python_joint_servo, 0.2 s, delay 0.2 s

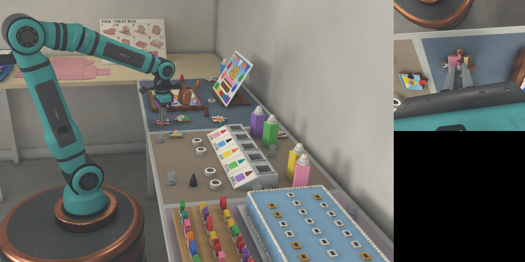R joints -13 -19 133 0 65 12, 421 84 26, 0 0 -100, -2 100 0, 12. Base. Camera -8 -1494 710, 32 85 -41, 94 -34 2
arm.servo_j([-0.229, -0.326, 2.328, -0.002, 1.143, 0.213])
arm.gripper.move(0.012)
base.move(0.000, 0.000, 0.000)

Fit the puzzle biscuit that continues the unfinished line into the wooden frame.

arm.servo_j([-0.247, -0.346, 2.245, -0.001, 1.247, 0.187])
arm.gripper.move(0.010)
base.move(0.000, 0.000, -0.001)
